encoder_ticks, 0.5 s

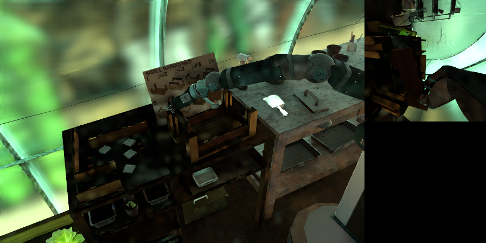R joints 37 58 49 16 -60, 712 -527 226, 9 -72 -69, 99 11 1, 7, tips 16 36 124, 24 57 125, 7 58 125. Torso joints 679. Base. Camera 1007 400 908, -26 -74 -62, -91 39 -10
2474,2712,2602,2229,1365,7,16,36,124,24,57,125,7,58,125,679,0,0,2048

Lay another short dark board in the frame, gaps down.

2484,2737,2546,2288,1397,0,18,53,118,22,49,122,6,50,122,679,0,0,2048
